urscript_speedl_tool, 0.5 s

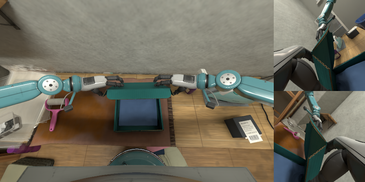R 135 455 227, -42 90 13, -86 -44 26, 96, tips 15 -13 123, 21 96 126, 4 106 125. L -118 455 221, 41 90 15, -85 44 -29, 96, tips 15 12 123, 21 -102 125, 4 -106 125. Base. Head 0 65. Camera 725, 0 91 42, 100 0 0

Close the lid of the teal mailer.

speedl(in_tool([0.026, 0.013, 0.017, 0.10, -0.04, 0.08]), a=5) # right
rq_move(0) # right
set_thumb([0.000, 0.000, 0.000]) # right
set_index([0.000, -0.002, 0.002]) # right
set_middle([0.000, 0.000, 0.000]) # right
speedl(in_tool([0.030, -0.014, 0.016, -0.09, -0.02, -0.08]), a=5) # left
rq_move(0) # left
set_thumb([0.000, 0.000, 0.000]) # left
set_index([0.000, 0.000, 0.000]) # left
set_middle([0.000, 0.000, 0.000]) # left
set_base([0.000, 0.000, 0.000])
set_head([0.00, 0.00])
